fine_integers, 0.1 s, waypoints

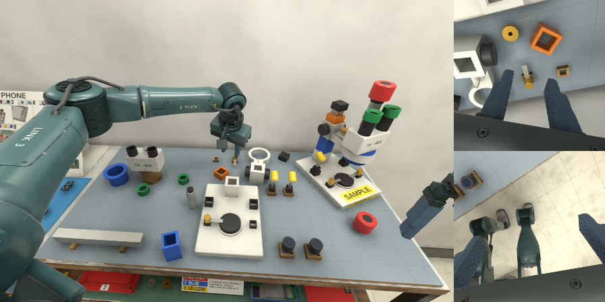R 358 -213 1063, 0 0 -100, 0 -100 0, 110. L 595 212 933, 25 9 -96, 11 99 12, 38. Base. Head 22 38. Camera 110 32 1329, 74 29 -61, 37 -93 0
35777,-21299,106301,-31412,15,-4,11000,59461,21232,93325,1797,28848,1491,3750,0,0,0,3792,6547

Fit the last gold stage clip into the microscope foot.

35783,-21303,106281,-31410,14,7,11000,64546,22366,93205,-30,28195,692,3750,20,-24,-4,3659,6547
